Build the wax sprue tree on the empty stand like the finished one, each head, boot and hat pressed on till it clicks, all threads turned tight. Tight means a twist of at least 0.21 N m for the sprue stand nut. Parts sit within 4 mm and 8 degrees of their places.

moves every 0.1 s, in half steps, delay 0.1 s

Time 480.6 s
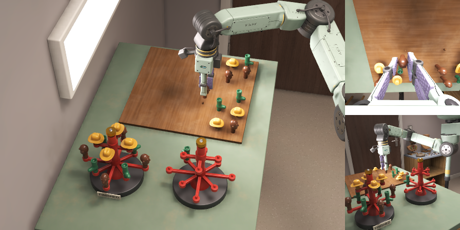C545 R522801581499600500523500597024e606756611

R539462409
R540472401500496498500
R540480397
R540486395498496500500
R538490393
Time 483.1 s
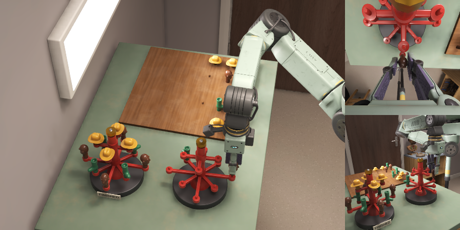C545 R537798499500600502515498599024e566747583

R500510500
R500508500
hold
hold
R500512500
R500520500
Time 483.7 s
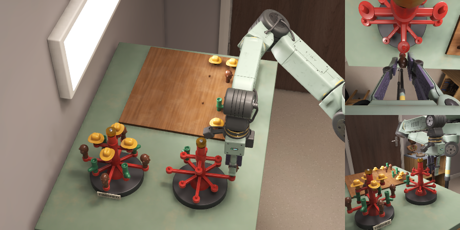C545 R537799499500600502515498599024e565747583

R500524500
R500522500
R500522500
R500520500
R500512500
R500504500
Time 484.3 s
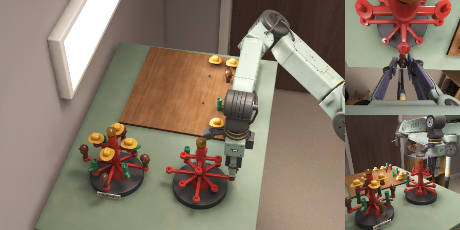C545 R537800499500600502515498599024e565748583

R500502500
hold
hold
R500502500500500500516
hold
hold
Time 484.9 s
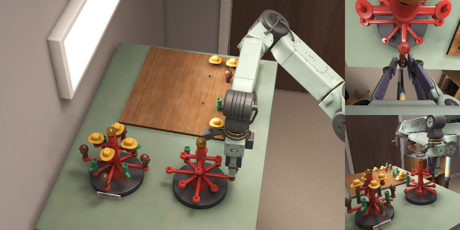C545 R537801499500600502515498599028e565748583

hold
hold
hold
R500486500
R500462500
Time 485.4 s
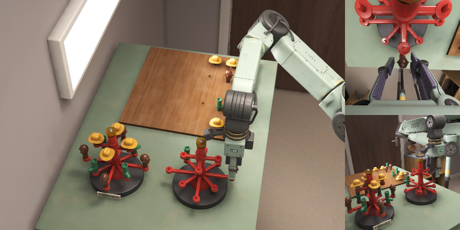C545 R537800499500600502515498599040e565747583

R503444520
R510438554e539494535
R515450585e556508558
R516470603e568520569
R520488613500502498500e575532573
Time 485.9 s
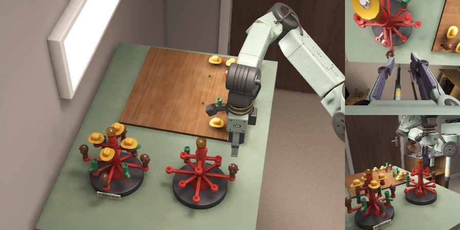C545 R540787515500600502516498599040e577747593

R520498613e578540569
R520504613e592522559
R520506615500502500500e610506552
R520508611e617494540
R520512613e609504532
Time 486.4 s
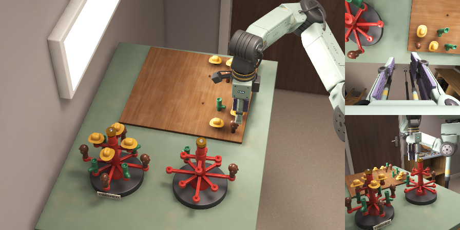C545 R545787545500600501517499599040e603752608

R520514613e605500520
R520516615e593510515
R518516611500502500500e588508509
R518518613e584508505
R518518613e574508501
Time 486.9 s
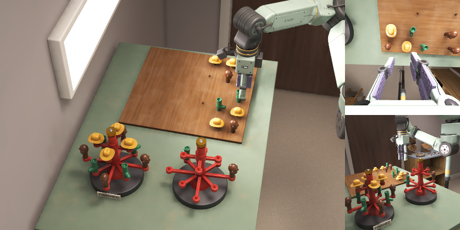C545 R550792574500600500518500598040e628754612

R520520609502502500500e568498495
R520524611e560502494
R520526613
R518530611e540512497
R516534609500502500500e534500493
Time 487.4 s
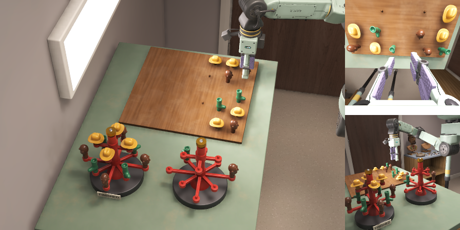C545 R555798604500600500519500598040e643757612

R515534593e524506497
R511536570e514518503
R506528544
R501512518
hold
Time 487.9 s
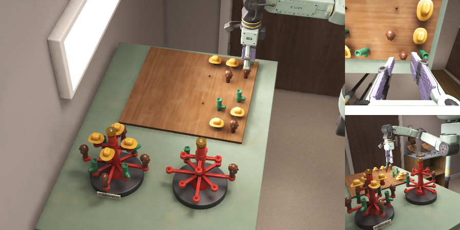C545 R558805620500600500520500598040e647760612

hold
hold
hold
R498522500500504500500
R496542500500508500500
R498548500
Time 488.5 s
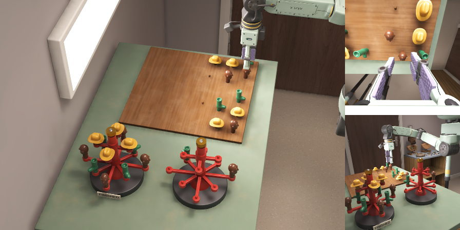C545 R558808620500600500521500598040e647761612

R500538500
R500522500
hold
hold
hold
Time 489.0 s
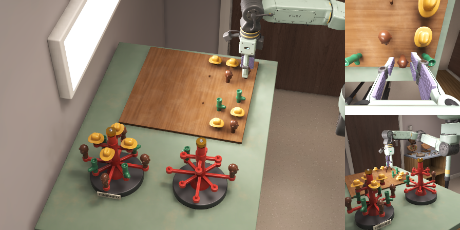C545 R557815620500600500523500597040e647764613

R500500500500500500460
hold
hold
hold
hold
hold
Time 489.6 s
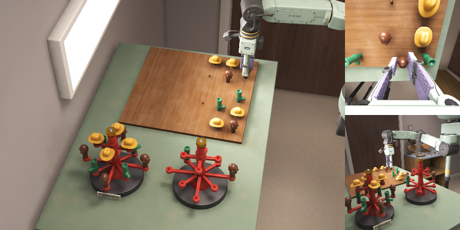C545 R557815620500600500523500597025e647764613

hold
hold
R500488500
R500466500
R495448486500494500500
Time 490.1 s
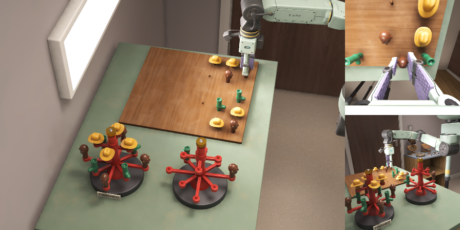C545 R557812620500600500523500597024e647762612

R483446459500484500500
R473452431500468500500
R461460407500450500500
R456468394500438500500
R454476386500430500500
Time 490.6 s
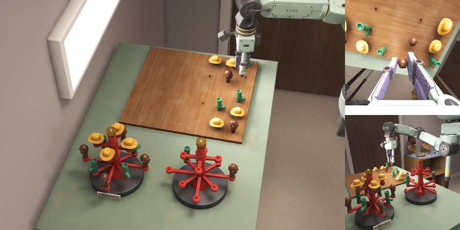C545 R550800601500600501488499599024e638756612

R454480386498428500500
R452482386498424500500
R452484386498424500500
R452488384500426500500
R452490384500430500500
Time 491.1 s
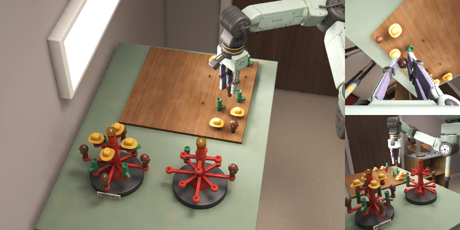C545 R537795571500600501429500570024e615755612

R452492384500432500500
R452492384498440500500
R452494384498448500500
R454498386498456500500
R456500392500468502500
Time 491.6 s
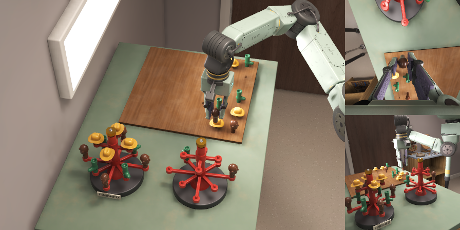C545 R525794540501600501403501525024e587753602

R463500411500480502500
R472502433
R483502461498498500500
R493500484
R498500498
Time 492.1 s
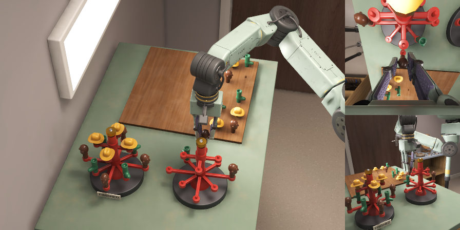C545 R519794525500600501401500515024e574751593

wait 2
R500500500
R500502500
R500514500500496502500
R500524500500492502500
R500524500
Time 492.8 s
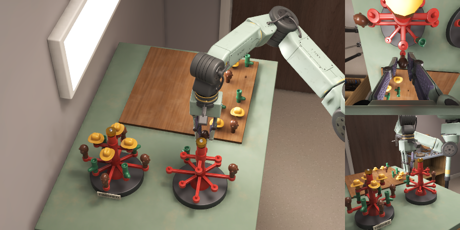C545 R519796525500600500401499514024e574753594

R500516500
R500512500
R500512500
hold
hold
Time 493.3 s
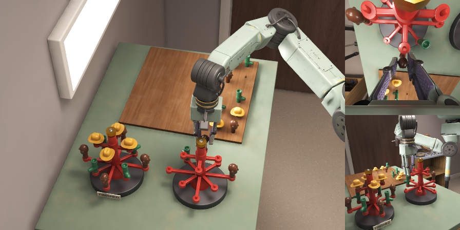C545 R519799525499600500401499512024e574754594

hold
R500512500
R500520500
R500524500
R498524500
hold
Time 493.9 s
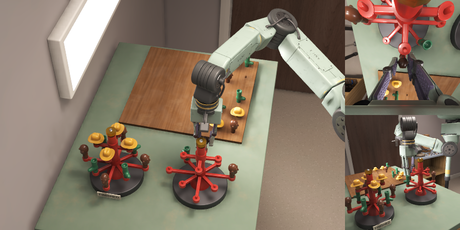C545 R519801525499600500401499512024e574755595

R498520500
R498512500
R500504500
R500502500
hold
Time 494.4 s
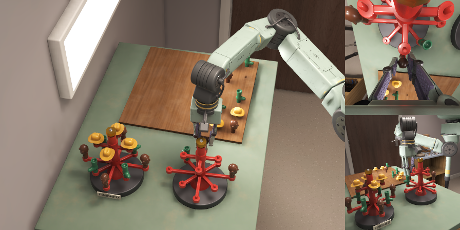C545 R519801525500600500401499512024e574755595

hold
R500502500500500500516
hold
hold
hold
hold
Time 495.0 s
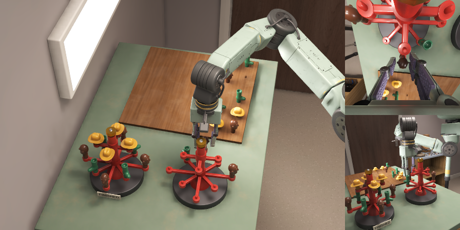C545 R519801525499600500401499512040e574755595

hold
R500488502
R502468506500498500500
R507454530500490500500
R516452567500476500500
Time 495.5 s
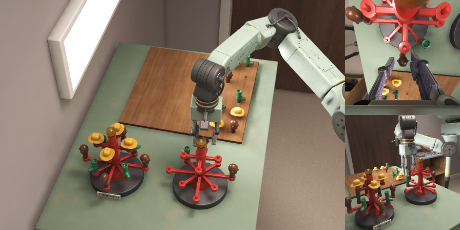C545 R519796526499600500401499511040e576753595

R525464595500464500500
R530480609500454500500e580504547
R530492615502444498500e594490544
R532500621502438498500e595498540
R532508621500434498500e593502533
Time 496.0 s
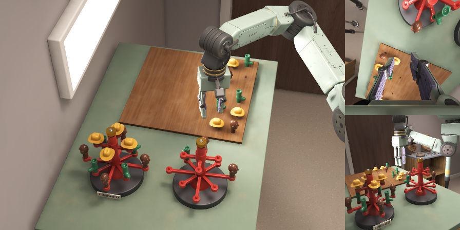C545 R526790552499600500404499471040e597754607

R532514619500434500500e589504527
R532516621502432500500e581506521
R530520619502432500500e580502515
R530524617502436500500e570512513
R532526619502438500500e566504506
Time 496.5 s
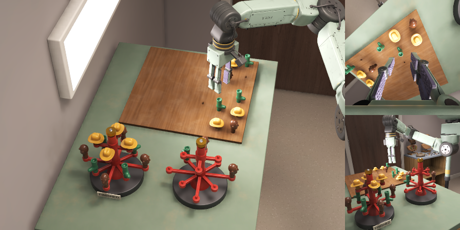C545 R534794584499600499437499423040e619756613

R530532615502444498500e556512506
R528534609502452500500e542524508
R523538589502464500500e534534509
R516536563502478500500e520528507
R507528534502490500500e512520504
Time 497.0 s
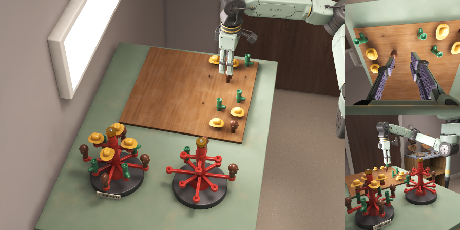C545 R541803611500600500474500403040e630762615

R501514514e506510502
Re498506502
hold
hold
R500522502
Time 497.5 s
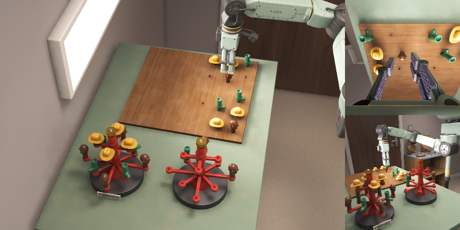C545 R542805614500600500477500403040e630764615

R500542502
R500546502
R498536500
R500522500
hold
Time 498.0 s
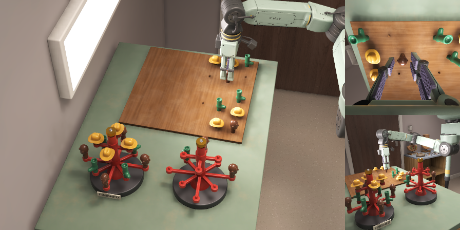C545 R542814615500600500476500403040e631769616

hold
hold
R500500500500500500460
hold
hold
hold
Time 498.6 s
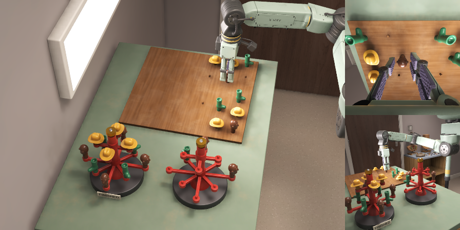C545 R542815615500600500477500403031e631769616

hold
hold
hold
hold
R500486500
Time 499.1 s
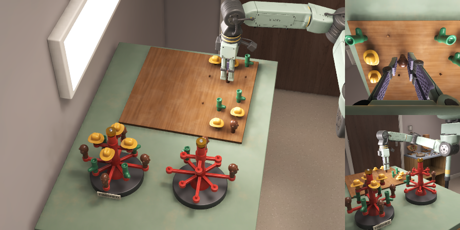C545 R542815615500600500477500403024e631769616

R500464500
R489452486500508500500
R471454459500522500500
R453460430500544498500
R441468410500566500500
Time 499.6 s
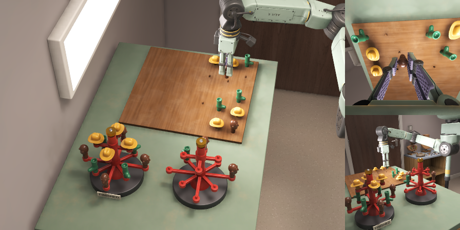C545 R538805609500600500466500406024e624762615

R436476398500580500500e429448479
R438482400498588500500
R440482404498592502500
R441486408500594502500e429468471
R445486408500594502500e427484473
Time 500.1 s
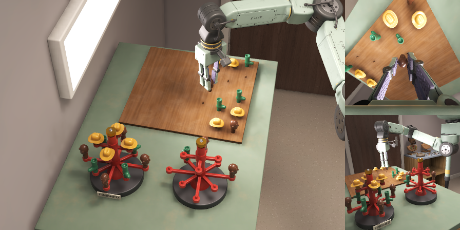C545 R522799583500600500410501456024e605749608

R449488412500592502500e427494473
R451490414500594502500e427494469
R451490412498596500500e425500467
R451490410498594500500e427502463
R451490408500594502500e430492455
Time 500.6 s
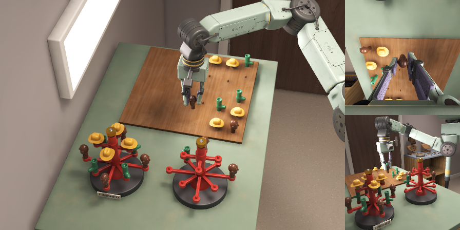C545 R508796560501600500408501538024e585748599

R453492406500594502500e428498451
R456492402500592502500e432494445
R456494396500592500500e428500439
R456492388500592500500e428498431
R462496383500584502500e437492426
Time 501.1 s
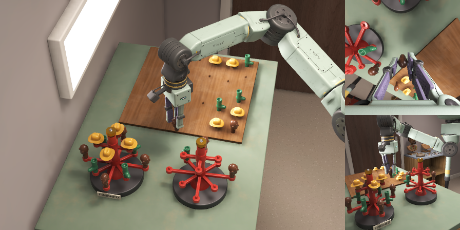C545 R496794533501600500467500594024e566747583

R474498381500570502500e443496426
R490498396500552502500e452510442
R505500420498530502500e469510463
R510502454498514500500
R507500482
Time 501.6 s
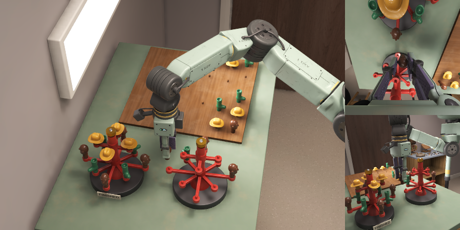C545 R492794507500600500514500599024e556747570

hold
hold
R502512498502500500500
R502524494504500500500
R500526496504500500500
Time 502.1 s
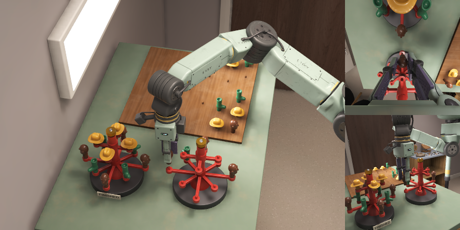C545 R493795506501600500516500599024e555748569

R500518500
R500512500
R500510500
hold
hold
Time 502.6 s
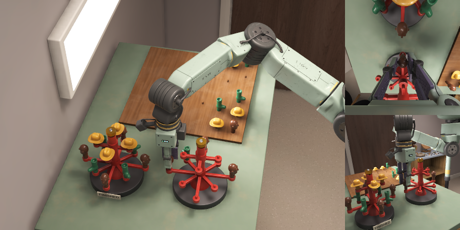C545 R493799506500600502516498599024e555749570

R500512500
R500520500
R500524500
R500524500
R500520500
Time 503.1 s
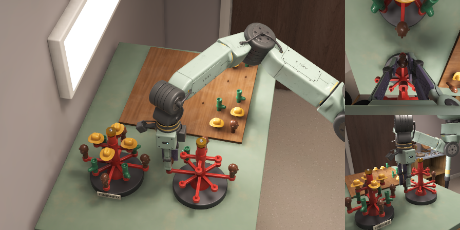C545 R493801506500600502516498599024e555750570

hold
R500512500
R500504500
R500502500
hold
hold
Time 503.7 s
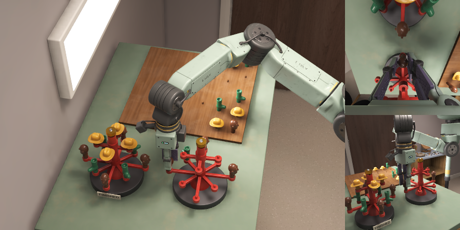C545 R493801506500600502516498599024e555750570

R500502500500500500512
hold
hold
hold
hold
hold
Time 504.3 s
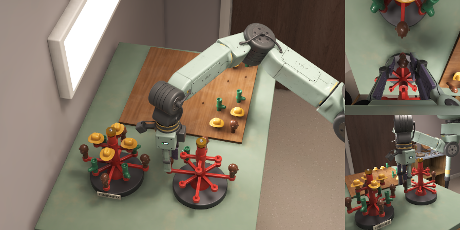C545 R493801506500600502516498599036e555750570

R500486500
R500460500
R509440516
R524436543500504500500
R539450574500508500500
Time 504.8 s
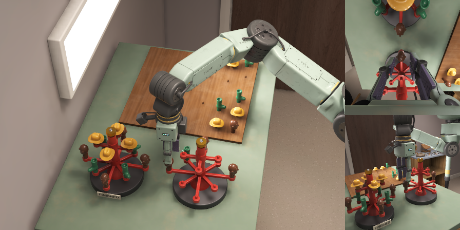C545 R495790509500600502517498599036e558745572

R549472592500510500500
R552492600498510500500
R552506600498512500500
R552514602500512498500
R554518602500512498500e576518569
